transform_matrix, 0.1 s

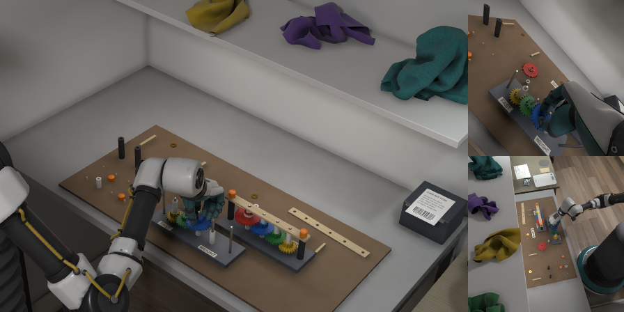R 477 -364 78, 0 0 -100, 99 11 0, 13, tips 15 31 124, 21 57 124, 4 62 126, -13 53 122, -28 56 109. Base. Camera -703 -1038 1263, 72 36 -60, 48 -88 5
matrix: -0.105 0.994 0.002 0.477 0.994 0.105 -0.001 -0.364 -0.001 0.002 -1.000 0.078; gripper: 0.013; thumb: 0.015 0.031 0.124; index: 0.021 0.057 0.124; middle: 0.004 0.062 0.126; ring: -0.013 0.053 0.122; little: -0.028 0.056 0.109
base: 0.000 0.000 0.000

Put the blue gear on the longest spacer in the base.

matrix: -0.169 0.986 0.001 0.476 0.986 0.169 -0.005 -0.364 -0.005 0.000 -1.000 0.077; gripper: 0.000; thumb: 0.014 0.039 0.122; index: 0.021 0.054 0.124; middle: 0.005 0.055 0.124
